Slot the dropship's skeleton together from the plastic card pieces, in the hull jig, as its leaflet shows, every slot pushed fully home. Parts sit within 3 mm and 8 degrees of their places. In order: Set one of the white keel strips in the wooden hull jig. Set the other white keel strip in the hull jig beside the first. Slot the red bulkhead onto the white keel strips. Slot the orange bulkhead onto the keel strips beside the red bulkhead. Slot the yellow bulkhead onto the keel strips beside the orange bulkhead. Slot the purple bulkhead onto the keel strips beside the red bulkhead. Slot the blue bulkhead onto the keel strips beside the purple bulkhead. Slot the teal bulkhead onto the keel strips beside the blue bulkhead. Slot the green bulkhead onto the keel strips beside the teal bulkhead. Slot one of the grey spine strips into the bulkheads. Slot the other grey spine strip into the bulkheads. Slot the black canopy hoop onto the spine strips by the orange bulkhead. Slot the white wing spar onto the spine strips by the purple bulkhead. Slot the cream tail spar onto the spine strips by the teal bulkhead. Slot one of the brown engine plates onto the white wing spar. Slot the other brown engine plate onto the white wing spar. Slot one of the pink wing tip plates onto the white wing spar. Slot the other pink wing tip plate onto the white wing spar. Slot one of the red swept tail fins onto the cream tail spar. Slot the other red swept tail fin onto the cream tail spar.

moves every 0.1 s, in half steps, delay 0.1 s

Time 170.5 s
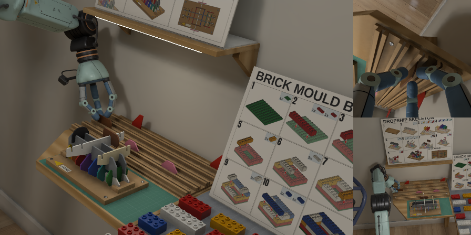C523 R460629554530591470570500571015t500485647i513508647m486508646e393552504

Rt500505500m504498500
Rt500505500i495497499m504498500
Rt500501500i499499499m504498500
Rm502498500
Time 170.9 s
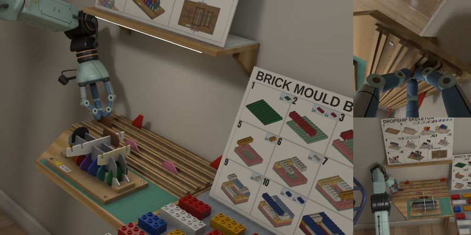C523 R460629554530591470570500571006t500490647i509506647m490506647e393552504

Rt500513492i484490489m514491490
Rt500526484i471482476m527483477
Rt500533475i464478464m534479465
Ri467479466m532480467
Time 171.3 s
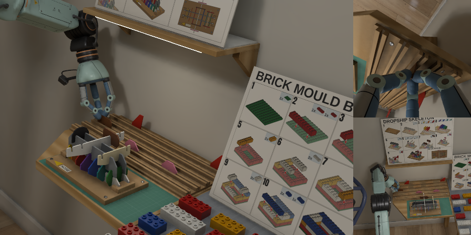C523 R460629554530591470570500571000t500492646i505505644m494504645e393552504

Ri467479465m532480466
Rt500530477
R500496500
R500490500
